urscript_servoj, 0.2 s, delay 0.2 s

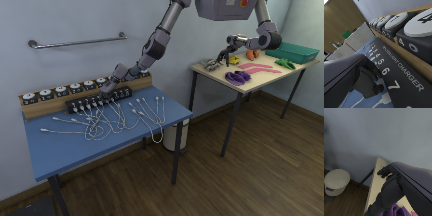R joints -52 -8 136 0 -47 -8, 190 -251 205, 0 0 -100, 100 0 0, 96, tips 15 -12 123, 26 105 124, 5 106 125, -16 106 122, -40 102 103. L joints -16 32 60 -7 -56 113, 194 663 43, -1 3 -100, 22 -97 -4, 16, tips 13 -31 124, 22 -62 126, 5 -62 126, -12 -43 55, -28 -40 50. Torso joints 641. Base. Camera -956 789 695, 77 -35 -54, -40 -92 4
servoj([-0.9074, -0.1373, 2.3714, -0.0024, -0.8184, -0.1360]) # right
rq_move(0) # right
set_thumb([0.015, -0.012, 0.123]) # right
set_index([0.026, 0.105, 0.124]) # right
set_middle([0.005, 0.106, 0.125]) # right
set_ring([-0.016, 0.106, 0.122]) # right
set_little([-0.040, 0.102, 0.103]) # right
servoj([-0.2825, 0.5638, 1.0505, -0.1214, -0.9700, 1.9796]) # left
rq_move(213) # left
set_thumb([0.013, -0.031, 0.124]) # left
set_index([0.022, -0.062, 0.126]) # left
set_middle([0.005, -0.062, 0.126]) # left
set_ring([-0.012, -0.043, 0.055]) # left
set_little([-0.028, -0.040, 0.050]) # left
set_torso([0.641])
set_base([0.000, 0.000, 0.0000])

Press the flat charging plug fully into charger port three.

servoj([-0.6057, 0.7198, 1.3625, 0.0130, -1.0166, 2.1156]) # left
rq_move(192) # left
set_thumb([0.014, -0.027, 0.124]) # left
set_index([0.022, -0.066, 0.125]) # left
set_middle([0.005, -0.067, 0.125]) # left
set_ring([-0.012, -0.041, 0.062]) # left
set_little([-0.028, -0.039, 0.057]) # left
set_base([0.000, 0.000, 0.0008])
